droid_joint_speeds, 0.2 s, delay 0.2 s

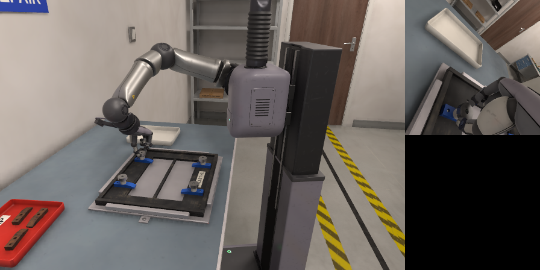R joints 111 6 58 85 125 100 14, 416 -6 43, 0 0 -100, -61 -80 0, 10, tips 12 23 104, 13 55 105, 6 37 53, -8 36 47. Torso joints 705. Base. Camera 289 825 458, -8 -91 -40, -100 9 0

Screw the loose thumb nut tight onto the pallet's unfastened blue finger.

[0.04, 0.49, -0.09, 0.20, 0.60, -0.74, 1.38, 1.00, 0.000, 0.000, 0.000, 0.000, 0.000, 0.000, 0.000, 0.000, 0.000, 0.000, 0.000, 0.000, 0.000, 0.000, 0.000, 0.00]
